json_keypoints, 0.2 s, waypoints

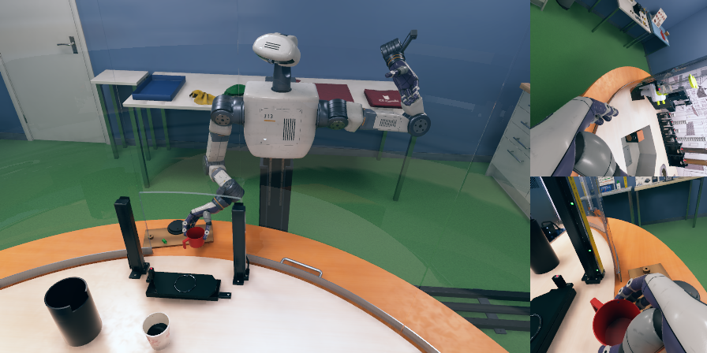R 391 -312 883, 72 -16 -68, -21 -98 1, 61, tips 15 7 125, 21 83 125, 4 84 125, -13 80 122, -28 81 109. L 219 396 1430, 85 -51 -12, -38 -77 51, 96, tips 15 12 123, 21 -106 124, 4 -106 125, -13 -107 122, -28 -104 102. Base. Camera 1372 -43 1823, -83 -1 -56, -2 100 2
{"right": {"points": [305.2, -293.1, 964.3, 399.5, -271.9, 882.4, 382.8, -351.5, 882.9], "thumb": [14.8, 7.4, 124.6], "index": [21.2, 83.3, 125.1], "middle": [3.6, 84.2, 125.3], "ring": [-12.8, 80.1, 121.9], "little": [-27.8, 80.6, 109.5]}, "left": {"points": [116.9, 457.0, 1444.5, 197.3, 351.6, 1459.2, 241.5, 441.0, 1399.9], "thumb": [15.0, 12.0, 123.1], "index": [21.1, -105.6, 124.2], "middle": [4.0, -106.2, 125.3], "ring": [-12.5, -106.9, 121.5], "little": [-28.1, -104.4, 102.2]}, "base": [0.0, 0.0, 0.000]}

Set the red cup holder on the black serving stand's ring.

{"right": {"points": [357.3, -301.8, 973.0, 447.9, -277.5, 891.1, 442.2, -344.1, 892.3], "thumb": [14.4, 20.7, 124.4], "index": [21.1, 75.3, 124.6], "middle": [3.7, 80.8, 124.6], "ring": [-12.4, 78.3, 121.7], "little": [-27.7, 80.4, 109.5]}, "left": {"points": [116.3, 457.6, 1444.3, 196.7, 352.3, 1459.0, 240.9, 441.7, 1399.8]}, "base": [0.0, 0.2, 0.000]}
